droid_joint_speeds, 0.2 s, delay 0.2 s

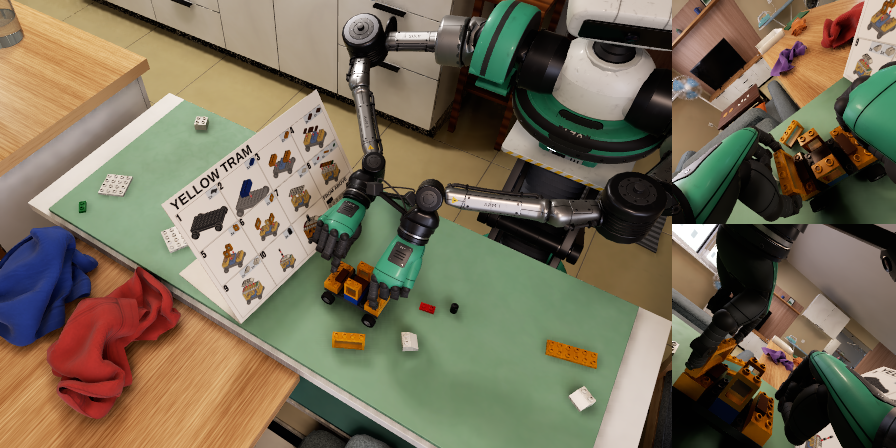R joints 57 79 -71 118 -13 -34 96, 581 -293 92, 60 5 -80, 79 6 61, 0, tips 21 44 81, 17 48 125, 6 44 74, -10 41 66, -22 39 59. L joints 94 -11 -93 60 51 -75 78, 577 -178 92, 1 -2 -100, -100 -1 -1, 38, tips 14 -10 124, 15 -83 125, 6 -45 63, -10 -43 56, -22 -42 51. Torso joints 217. Base. Camera 1104 48 1017, -52 -34 -78, -54 84 0

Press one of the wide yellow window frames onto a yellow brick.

[-0.04, -0.02, 0.00, -0.05, -0.07, 0.02, 0.05, 1.00, 0.000, 0.000, 0.000, 0.000, 0.000, 0.000, 0.000, 0.000, 0.000, 0.000, 0.000, 0.000, 0.000, 0.000, 0.000, 0.00, 0.02, 0.00, 0.01, 0.00, 0.00, 0.00, 0.76, 0.000, 0.000, 0.000, 0.000, 0.000, 0.000, 0.000, 0.000, 0.000, 0.000, 0.000, 0.000, 0.000, 0.000, 0.000, 0.000, 0.000, 0.000, 0.00]
